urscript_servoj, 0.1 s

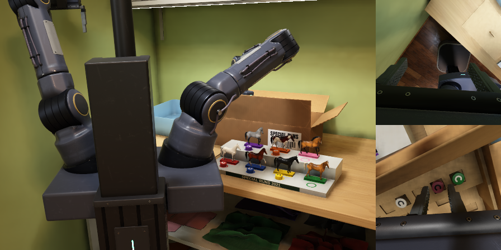R joints 52 50 54 83 -57 75 -114, 495 -375 114, -6 8 -99, 80 60 0, 33. L joints -12 19 1 50 -22 113 5, 457 264 504, 0 0 -100, 0 -100 0, 110. Torso joints 565. Base. Camera -997 -123 565, 95 -3 -30, -4 -100 -4
servoj([0.9080, 0.8685, 0.9406, 1.4462, -0.9927, 1.3034, -1.9855]) # right
rq_move(179) # right
servoj([-0.2153, 0.3365, 0.0092, 0.8804, -0.3760, 1.9784, 0.0830]) # left
rq_move(0) # left
set_torso([0.565])
set_base([0.000, 0.000, 0.0000])

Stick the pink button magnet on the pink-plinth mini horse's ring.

servoj([0.9091, 0.8916, 0.9201, 1.4561, -1.0123, 1.2697, -1.9785]) # right
servoj([-0.2154, 0.3357, 0.0092, 0.8815, -0.3759, 1.9781, 0.0831]) # left
set_base([0.000, 0.000, 0.0002])
